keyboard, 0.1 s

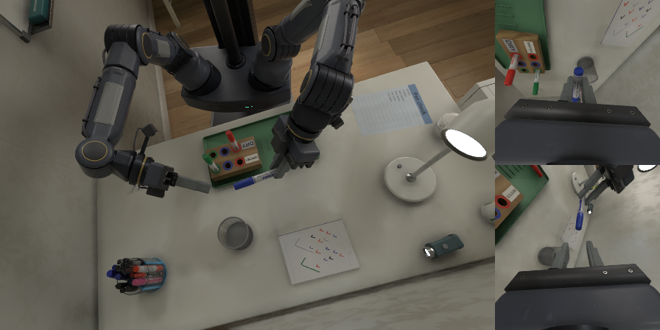R -195 543 165, 85 50 -17, 43 -83 -35, 34. L -29 575 208, -44 84 -33, 36 -17 -92, 15. Base. Camera 774, -16 92 36, 99 17 0

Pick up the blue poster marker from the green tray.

R> d3 f2 s6 i2 e2 l3 L> r6 s12 k1 e4 x15
